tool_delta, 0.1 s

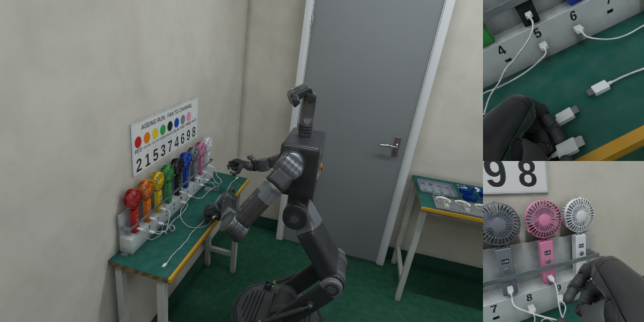R -17 863 1917, -74 66 -10, -41 -34 85, 9, tips 17 30 106, 18 64 108, 7 43 74, -10 41 66, -22 39 59. L -83 1027 1643, 9 96 26, 94 0 -33, 5, tips 18 -32 106, 18 -61 108, 7 -43 74, -10 -41 66, -21 -39 59. Base. Camera 1023, 3 38 92, 100 -7 0

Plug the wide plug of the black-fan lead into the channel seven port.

R500500500500500500501t500500500i500500500m500500500r500500500l501500500 L499499502500500500499t500500500i500502500m500500500r500500500l499500500 B500500500
